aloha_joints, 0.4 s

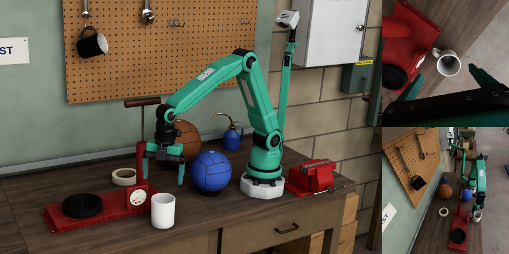R joints -52 21 99 58 140, 289 366 165, 2 3 -100, -100 -4 -3, 109. Camera -168 1727 845, 25 -91 -33, -96 -27 4
[-0.903, 0.363, 1.724, 1.016, 2.435, 0.99]

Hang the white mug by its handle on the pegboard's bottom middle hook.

[-0.940, 0.462, 1.724, 0.954, 2.558, 0.99]
